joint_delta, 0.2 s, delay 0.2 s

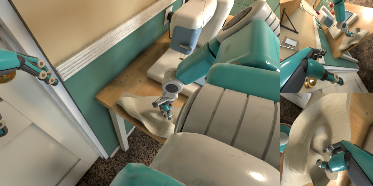R joints -9 93 -45 104 76 -35 48, 145 -332 782, -55 29 -78, 69 -37 -63, 11, tips 10 16 82, 10 45 83, 4 29 49, -6 26 44, -14 26 39. L joints 93 13 -53 115 88 -91 26, 247 -67 1109, 0 0 -100, -26 97 0, 63, tips 10 8 81, 14 -69 82, 3 -70 83, -8 -70 80, -19 -69 68. Torso joints 370. Head -55 52. Camera 81 -64 1253, 35 -50 -79, -82 -57 0

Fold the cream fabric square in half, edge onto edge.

R483515476532449534561501t500500500i500500500m500500500r500500500l500500500 E500499
